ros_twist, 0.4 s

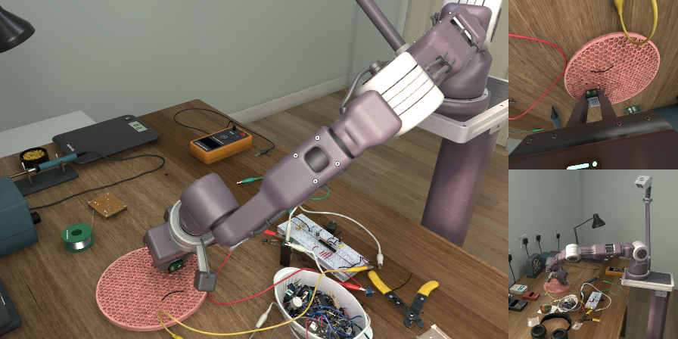R 593 -162 27, -7 -57 -82, 99 -12 0, 25. Camera 856 364 563, -54 -65 -53, -77 64 1

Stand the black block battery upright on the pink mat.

twist: {linear: {x: 0.010, y: -0.002, z: 0.081}, angular: {x: 0.50, y: -0.08, z: -0.18}}
gripper: {position: 0.000}
